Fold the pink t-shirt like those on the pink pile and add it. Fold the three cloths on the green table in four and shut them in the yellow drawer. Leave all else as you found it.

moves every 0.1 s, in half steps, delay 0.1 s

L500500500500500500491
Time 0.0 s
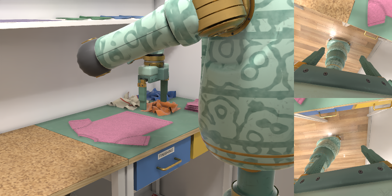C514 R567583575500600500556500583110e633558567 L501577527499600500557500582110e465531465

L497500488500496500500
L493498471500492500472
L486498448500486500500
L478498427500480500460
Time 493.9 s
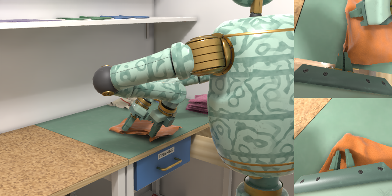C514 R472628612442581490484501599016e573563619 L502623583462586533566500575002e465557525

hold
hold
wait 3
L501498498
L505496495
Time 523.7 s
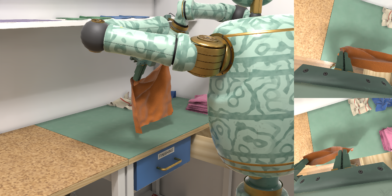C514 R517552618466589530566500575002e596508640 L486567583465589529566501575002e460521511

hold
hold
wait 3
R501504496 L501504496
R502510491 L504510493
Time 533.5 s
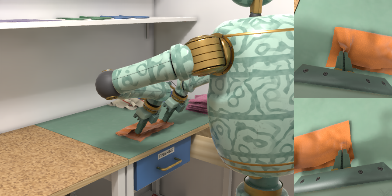C514 R519626638461587531562500579002e607562644 L487626599461587531562500579002e467560526

hold
hold
R500500500
hold
R502500500500500500507 L500504498500500500510
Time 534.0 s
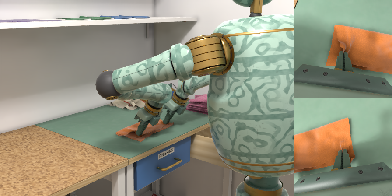C514 R519628637460586531562500579002e607563644 L488627599461587531562500579002e467560527

R502500501 L499504496500500500507
R503500505500500500510 L497500497500500500504
R503498505 L497496495
R505498505500500500506 L497498495500500500506
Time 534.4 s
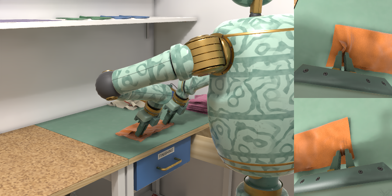C514 R520628638461587531562500579015e608563644 L488627598461587531562500579014e467560526

R505500505 L497500495
R505500505500500500506 L495498495500500500506
R505500505 L496498493
R505498505500500500506 L496498493500500500506
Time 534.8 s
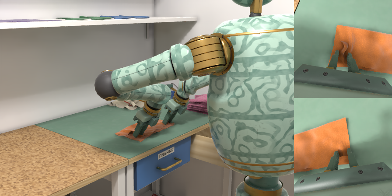C514 R521628639460587531562500579027e609563644 L487627597461587531562500579026e466560524

R505498505 L497500495
L497500495
R502500501
hold
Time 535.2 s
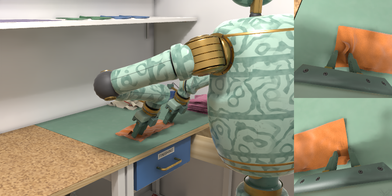C514 R522628640461587531562500579033e610563645 L486627596461587531562500579032e466560523

hold
hold
R502484500e499486506 L501486498500502498500
R504470499 L501472496497504497500
